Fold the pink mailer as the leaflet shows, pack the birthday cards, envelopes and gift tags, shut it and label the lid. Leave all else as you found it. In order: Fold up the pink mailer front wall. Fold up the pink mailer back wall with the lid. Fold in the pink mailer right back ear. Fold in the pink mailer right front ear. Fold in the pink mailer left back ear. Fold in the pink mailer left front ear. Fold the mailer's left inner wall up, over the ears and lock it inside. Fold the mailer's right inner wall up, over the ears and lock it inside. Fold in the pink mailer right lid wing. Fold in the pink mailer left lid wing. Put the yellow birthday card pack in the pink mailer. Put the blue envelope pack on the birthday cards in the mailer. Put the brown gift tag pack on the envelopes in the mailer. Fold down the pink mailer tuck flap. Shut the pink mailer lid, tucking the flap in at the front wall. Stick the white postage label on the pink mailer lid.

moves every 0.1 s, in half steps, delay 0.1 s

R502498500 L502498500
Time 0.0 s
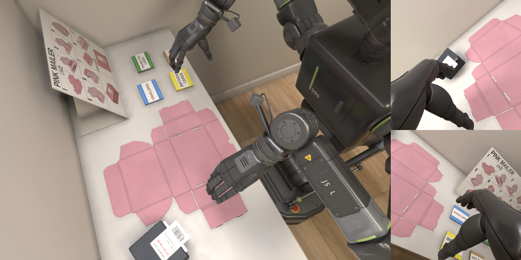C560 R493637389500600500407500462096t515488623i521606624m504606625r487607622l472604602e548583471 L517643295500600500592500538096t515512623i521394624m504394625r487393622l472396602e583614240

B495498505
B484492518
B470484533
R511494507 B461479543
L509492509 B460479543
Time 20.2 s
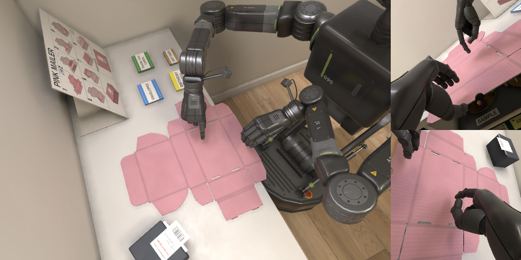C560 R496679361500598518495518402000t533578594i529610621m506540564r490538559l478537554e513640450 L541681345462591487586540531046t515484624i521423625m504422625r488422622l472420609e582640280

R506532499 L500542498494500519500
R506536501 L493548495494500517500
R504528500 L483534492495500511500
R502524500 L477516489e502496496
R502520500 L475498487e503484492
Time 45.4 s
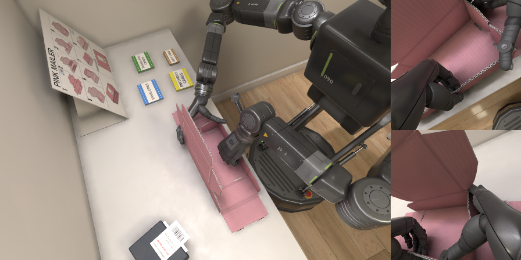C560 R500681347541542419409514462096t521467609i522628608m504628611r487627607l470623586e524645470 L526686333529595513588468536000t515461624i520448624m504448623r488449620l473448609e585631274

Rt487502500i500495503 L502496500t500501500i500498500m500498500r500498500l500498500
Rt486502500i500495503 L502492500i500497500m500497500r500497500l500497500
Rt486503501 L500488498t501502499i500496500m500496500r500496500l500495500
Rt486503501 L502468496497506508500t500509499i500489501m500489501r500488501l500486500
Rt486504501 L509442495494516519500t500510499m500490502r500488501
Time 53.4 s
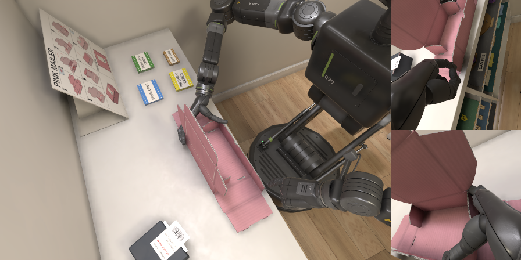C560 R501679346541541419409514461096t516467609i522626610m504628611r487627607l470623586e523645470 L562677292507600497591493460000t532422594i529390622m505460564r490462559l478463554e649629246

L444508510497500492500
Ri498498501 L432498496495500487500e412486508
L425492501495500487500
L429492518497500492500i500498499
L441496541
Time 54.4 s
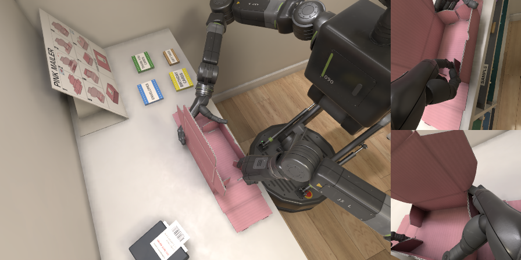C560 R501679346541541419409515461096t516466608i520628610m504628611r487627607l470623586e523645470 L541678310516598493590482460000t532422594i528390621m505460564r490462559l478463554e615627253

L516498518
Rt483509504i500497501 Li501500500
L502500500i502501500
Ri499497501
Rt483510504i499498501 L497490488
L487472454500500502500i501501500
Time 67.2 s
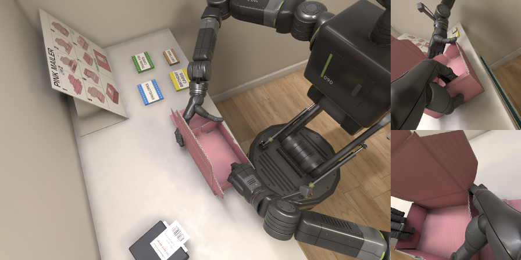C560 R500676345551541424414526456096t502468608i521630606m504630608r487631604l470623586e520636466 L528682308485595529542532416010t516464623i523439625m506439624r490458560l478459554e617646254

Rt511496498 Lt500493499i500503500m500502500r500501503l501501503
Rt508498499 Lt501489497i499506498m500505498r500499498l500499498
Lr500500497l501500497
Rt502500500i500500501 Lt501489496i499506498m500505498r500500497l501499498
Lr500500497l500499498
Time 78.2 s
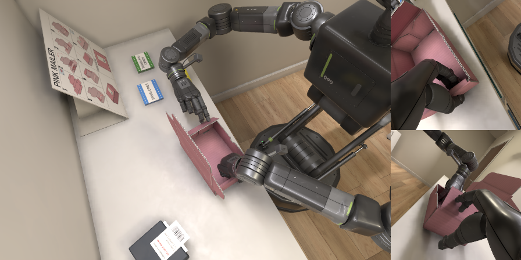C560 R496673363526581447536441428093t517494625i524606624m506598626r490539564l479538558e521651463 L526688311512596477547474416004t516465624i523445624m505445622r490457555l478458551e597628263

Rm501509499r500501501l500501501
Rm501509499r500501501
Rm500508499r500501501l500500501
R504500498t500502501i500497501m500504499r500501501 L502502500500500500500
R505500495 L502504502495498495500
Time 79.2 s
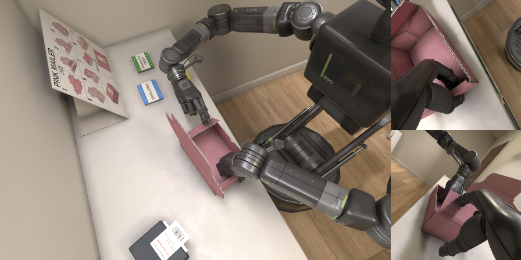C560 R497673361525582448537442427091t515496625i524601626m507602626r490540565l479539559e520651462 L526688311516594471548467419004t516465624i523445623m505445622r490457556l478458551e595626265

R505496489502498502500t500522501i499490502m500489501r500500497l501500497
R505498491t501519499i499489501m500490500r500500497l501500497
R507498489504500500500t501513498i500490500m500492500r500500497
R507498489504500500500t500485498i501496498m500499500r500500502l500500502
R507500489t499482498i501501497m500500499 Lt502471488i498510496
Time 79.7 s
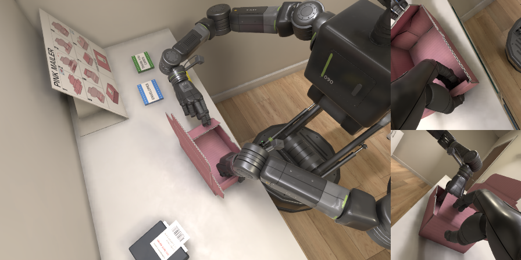C560 R498672358526582449538443427049t516524626i523588628m507587626r490540561l479539555e519650460 L526688311516594472549467419005t516465624i523445623m505445622r490457556l478458551e595626265

R505502491500500500500t499490499i501495497m500496499r500500503
R507502491498500500500t500497499i501498498m500498499r500500502l500500502
R507502491498500500500t500501500i500497500m500499500r500500502l500500502
R509504491498500500500t500502500i500497501m500499500
R509504489498500500500t500508500i499496501m500497500r500501500l500501500
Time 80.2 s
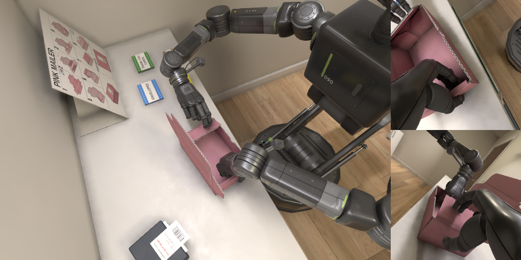C560 R499672356526582449537443427060t515509624i524584624m506584625r491540565l479539559e519651459 L526688311517594472549467419005t516465624i523445623m505445622r490457556l478458551e595626265

R507504489498500500500t501516498i499493500m500493499r500501498l500500498
R507504489t501522497i499490500m500489499r500500497l501500497
R505506491504500502500t501522495i499488499m500488498r500500497l501500497
R507508491513500508500t499494501i500500501m500501501r500500502l500500502
R510508487523500513500t499495501i501501500m500503501
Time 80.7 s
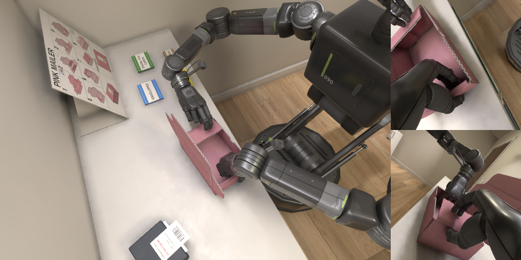C560 R500674354526582449538443427031t516527623i523573625m506572623r491540562l479539556e518652458 L526688311517594471549467419005t516465624i523445623m505445622r490457556l478458551e595626265

R510510485528500515500t500499501i501501500m500501501r499500502l500500502
R507510491532500518500t500505500i500498500r499500498l500501498
R505510495532500518500l500500497
R505512495530500516500r500501497l500500498e483466476
R502512496530500516500e485470476
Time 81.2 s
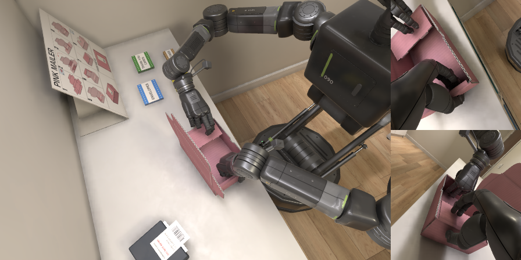C560 R501676353514594471544467416037t515523624i523573625m507575625r490540563l479540557e515646454 L526688311517594472549467419005t516465624i523445623m505445622r490457556l478458551e595626265

R502510496530500516500t501506499i500498500m500497500
R502512498528500515500
R504512496530500516500
R505514495532500518500i500499500r500500501
R505512493534500518500t500504500i500498500m500497500
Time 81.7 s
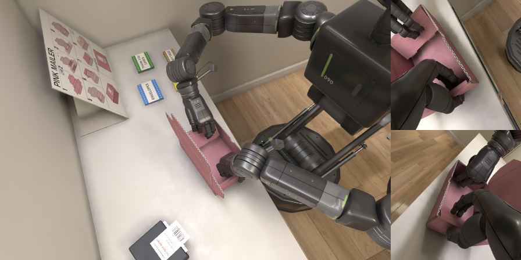C560 R501680353500600499546500411031t515526623i523571625m507573624r490541562l478539557e511638444 L526688311517594472549467419005t516465624i523445623m505445622r490457556l478458551e595626265

R505512495532500518500t500505500
R502508498519494510500t500507499i500498500m500497500r500500499 Li498511496m501508497
R498506502500484500500t501510498i500497499m500497500l501501499
R495504505487486492500t501511497i500496499m500496499
R495502507479494487500t500512497i500496499m500496499r500500499e507514527
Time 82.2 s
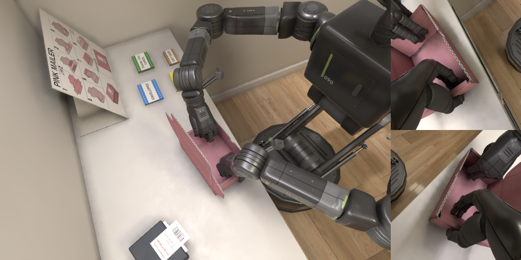C560 R501682353491598515550517415028t516527624i523569625m507570624r490541562l479540556e509636439 L526688311516594472549467419005t516465624i523445624m506445623r490457556l478458551e595626265

R497500508476498483500i500495499m500495499r500500499l500500499 Lt502471487i498511495m499507496
R497500508472500481500t500511498i499494499
R495500507472500481500t500511498i499493499m499495499r500500499l500500499
R495502507472500483500t500512497i499493499m499495499
R495502507472500483500t500513496i499492498m500494498r500501499l500500499
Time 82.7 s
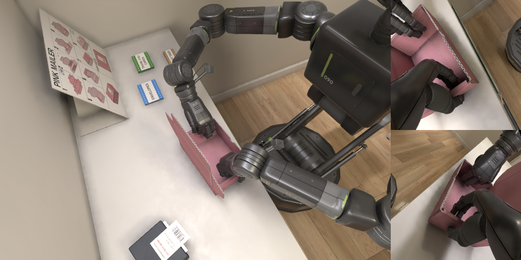C560 R500682354504600493553491416020t516532623i523567625m506567624r490541561l479540555e512642446 L526688311517594472549467419005t516465624i523445623m506444623r490457556l478458551e595626265

R497500508474500483500t500513496i499491498m500493498r500501499
R497500506480500485500t500513496m500493498r500501498l500501499
R500500502483500490500t500513496i499490497m500492497
R500500500t501514496i499489497m499491497l500501499
R500500500496500498500t501516495i499488496m499490496
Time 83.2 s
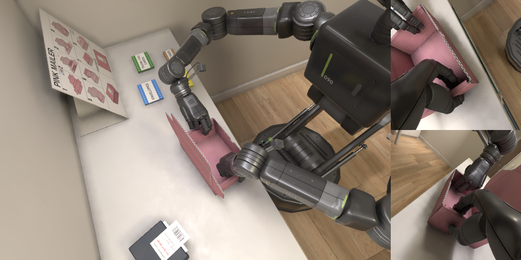C560 R499682355517595472551468420014t515536622i523565625m506565624r490542559l478541554e515648451 L526688311517594472549467419005t516465624i523445623m506444623r490457556l478458551e595626265

Rt501516494r500500499
Rt501517494m500490496l501500499
R502500498500500500500t501515494i498489496m500491496l500500499
R505498495509500507500t500506498i499496499m500496499
R505498491522498515500t500499500i500501500m499500500r500500501l500500501e486472480
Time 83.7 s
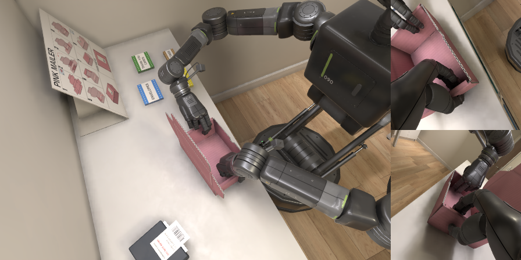C560 R499682355517594472551467420013t516536622i523564625m506565625r490542558l478541552e515648452 L526688311517594471549467419005t516465624i523445623m506444622r490457556l478458551e595626265

R508498487530498520500t500499500m500501500l500500501
R508500487532500520500i500501500m500502500
R507500489532500522500
R507502489532500522500
R507502489532500522500t499504499
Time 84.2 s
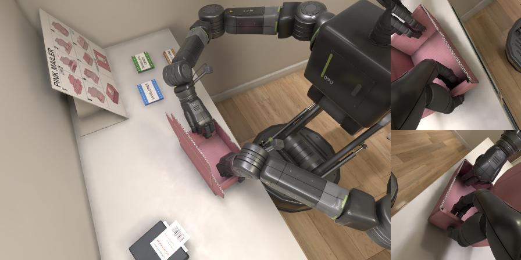C560 R500682353500600499554499416021t516531623i523566625m506567625r490542559l478541553e511641445 L527688311517594471549467419005t516465624i523445623m506444622r490457556l478458551e594626265

R507502491528500519500t499500500r500498507l501498507 Lt503471488m499508497
R505500493517500512500t500512498i500495499m500495499r500498506l501498505
R502498498502500502500t501523492i499490497m500491497r500500502l501499501
R500496502489502493500t502530488i499488496m500489495r500500497
R500496504481500488500m499491496
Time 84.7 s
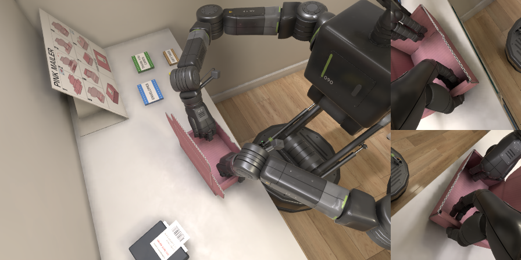C560 R500682353491599513553515417018t516530624i523563624m506564624r490541563l479539557e509637438 L527688311517594472549467419005t516465624i523445623m506445623r490457556l478458551e594626265

R497498506476500485500t502528489i499489497m499489496r500500497l501501498
R499498506472500483500r500500497l501501498e510518533
R499498506472500481500l500501498
R497498506472500481500i498489496r500501497l500500498
R497498506472500483500
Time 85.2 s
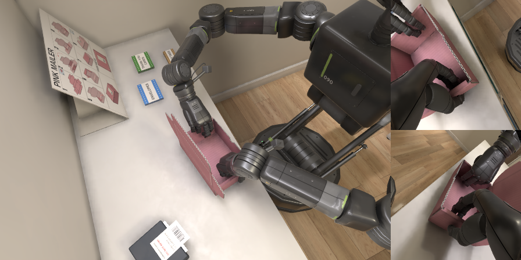C560 R499682354506599490553489416014t516534623i524563625m506563624r491541559l479541553e511641446 L526688311517594472549467419005t516465624i523445623m506445623r490457556l478458551e595626265

R498498504474500483500t503523491i498488496m500489495l500501498
R498498502478500485500r499501499
R500498502483500490500
R502498500491500495500
Rt502520492i498486495m499488494r500501499
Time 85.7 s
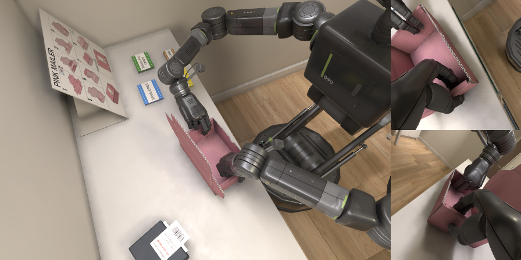C560 R499682355517594472551467420012t516537622i524564625m506564625r490542557l478542551e514647451 L526688311517594472549467419005t516465624i523445623m506445623r490457556l478458551e595626265

hold
hold
hold
hold
hold
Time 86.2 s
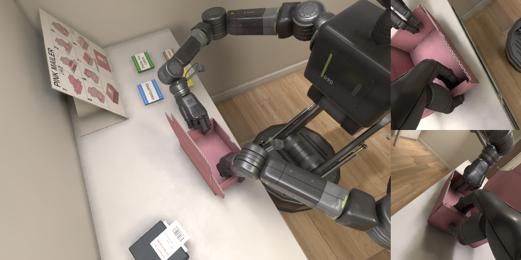C560 R499682355517594472551467421009t516537622i524562625m506562624r490543556l478542551e515648451 L526688311517594472549467419005t516465624i523445623m506445623r490457556l478458551e595626265

hold
Lt504471488m500508496
hold
hold
hold
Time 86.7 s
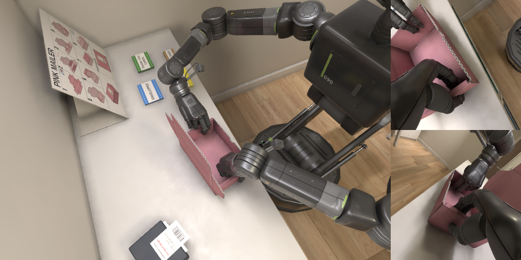C560 R499682355517594472551467421008t516538622i524561624m506561624r490543556l478542551e515648451 L526688311517594472549467419005t516465624i523445623m507445623r490457556l478458551e595626265

hold
R504498496500500500500t503518493i498491497m500492496
R505498493511498507500t501509497i499496498m500496498
R507498489524498515500t500499500i501500500m500501500
R510498487530500520500t500499500i501501500
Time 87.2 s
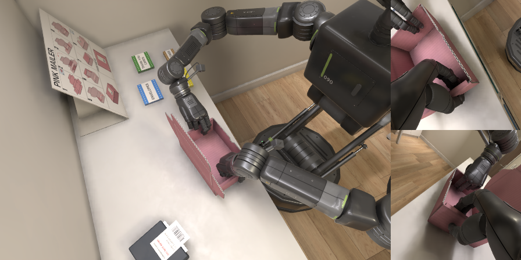C560 R499682355513597480553476419010t516536622i523561624m506561624r490543556l478542551e513645449 L526688311517594471549467419005t516465624i523445623m507445623r490457556l478458551e595626265

R510502487532500522500t500499500i500502500m500502500
R509504489532500522500m500502500e486466466
R509502489532500522500t500501499
R509500491530500522500t500503499
R507500491526500519500
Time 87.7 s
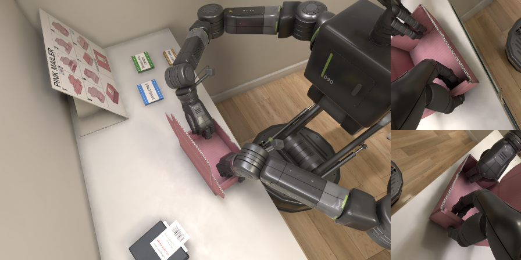C560 R500683353494600508554510417017t516531623i523563624m506563624r490543556l478542551e510638441 L526688311517594472549467419005t516465624i523445623m507445623r490457556l478458551e595626265

R505498495517500512500t500506498
R502498496507500505500t500507498
Rt500508498
Rt499498501i500501501m500500501r500497510l501497508
R504496498t499496502i500499502m500498502
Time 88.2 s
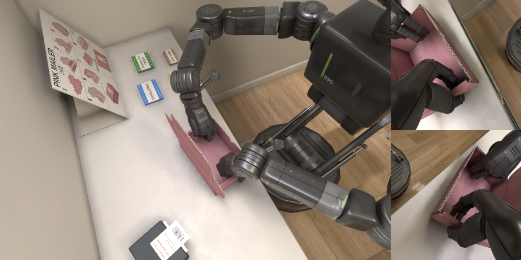C560 R499683353489598516553519418017t516531623i523563624m506563624r490543556l478541551e509636437 L526688311517594472549467419005t516465624i523445623m507445623r490457556l478458551e595626265

Ri500498501
Ri500496500m500496500l500500502
Ri500494500m500495500
Rm500495500
Ri500495500m500495500
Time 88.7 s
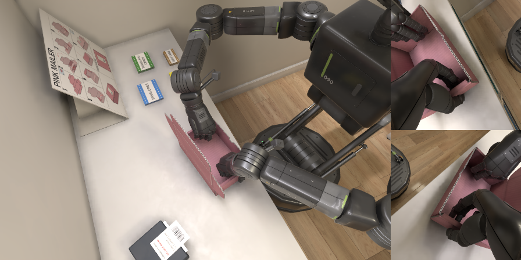C560 R500683353489598516553519418017t515527625i524558626m506558625r490540566l479539559e509636437 L526688311517594472549467419005t516465624i523445623m507444623r490457556l478458551e595626265

Ri500494500m500495500
Ri500494500m500495500
Rt501513497i499495497m500496497r500500499l500501499
Rt502525492i497491495m500492494r500500497l500501498
Rt504533487i497487493m499488492l501500497
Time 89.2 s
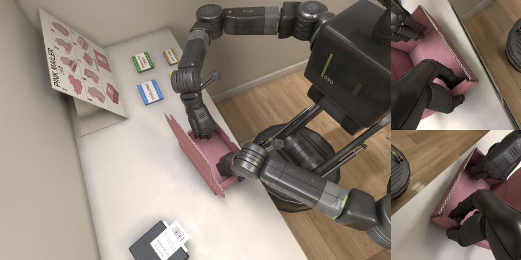C560 R500683353489598516553519418011t515528625i524554626m506554625r490540565l479539559e509636437 L526688311517594472549467419005t517464624i523445623m507444623r490457556l478458551e595626265

Rt503530488r500500497l501501497
R502496498494500497500t503527489i497487494m499488494r500500497
R502496498489500493500r500500497l500500498
R502496500483500488500r500500497l500500498
R500496502480500485500l500500498
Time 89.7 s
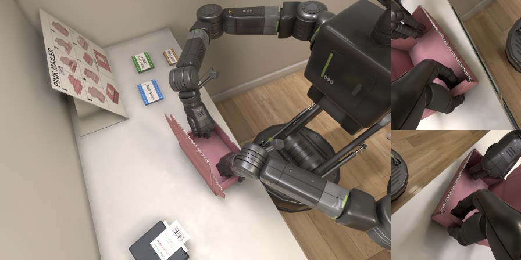C560 R499683353494599509554511417004t515533623i523552625m506552624r490540560l479540554e510638440 L526688311517594472549467419005t517465624i523445623m507444623r490457556l478458551e595626265

R500496504474500483500r500501497l500501498
R500498504472500483500
R500498504472500481500
R499500506472500481500t503525490i497487494r500501499l500501498e511524525
R497500506474500483500
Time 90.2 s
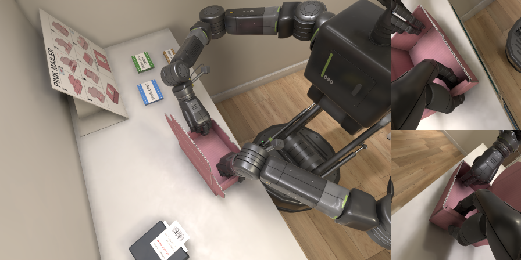C560 R499683354508599487554485417004t515534623i523552625m506553625r490541557l478541552e512643447 L526688311517594472549467419005t517465624i523445623m507444623r490457556l478458551e595626265

R498500504476500483500m499487493r500501499
R498502504478500483500 Li498511496m499509495
R500502504480500485500
R500502504483500488500t502523491i496486493m496486491r499501499
R502502502487500488500
